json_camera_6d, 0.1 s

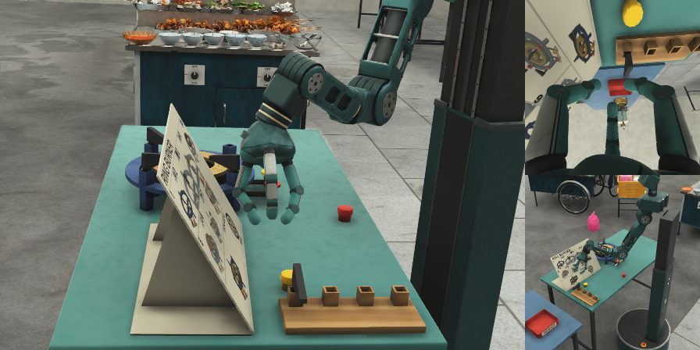R 14 64 1164, 5 96 -26, 89 -16 -43, 40, tips 0 -28 152, 25 14 153, -25 14 153. Base. Camera 614, 5 -94 -34
{"arm": {"position": [0.014, 0.064, 1.164], "rotation": [0.460, 0.210, 0.863, 0.887, -0.163, -0.433], "gripper": 0.040, "thumb": [0.000, -0.028, 0.152], "index": [0.025, 0.014, 0.153], "middle": [-0.025, 0.014, 0.153]}, "base": [0.000, 0.000, 0.000]}

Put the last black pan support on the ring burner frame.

{"arm": {"position": [0.038, 0.094, 1.149], "rotation": [0.197, 0.103, 0.975, 0.980, -0.065, -0.191], "gripper": 0.040, "thumb": [0.000, -0.028, 0.152], "index": [0.025, 0.015, 0.153], "middle": [-0.025, 0.015, 0.153]}, "base": [0.000, 0.000, 0.000]}
